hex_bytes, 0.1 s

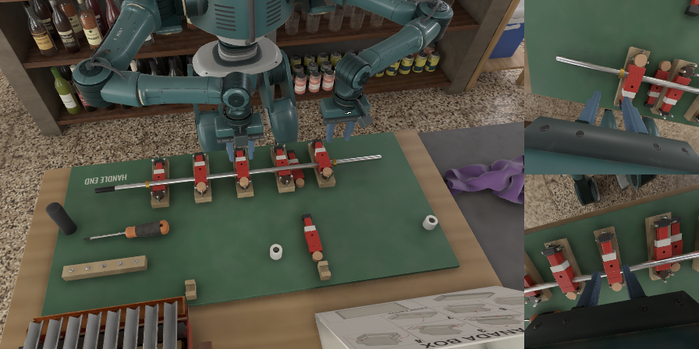R -53 738 642, 0 100 -1, 99 0 15, 38. L 202 727 698, 0 100 1, -99 0 -15, 38. Base. Camera 1655, 0 79 62, 100 0 0

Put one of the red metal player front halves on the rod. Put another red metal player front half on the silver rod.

800800800800800800A71800800800800800800A7180581381A
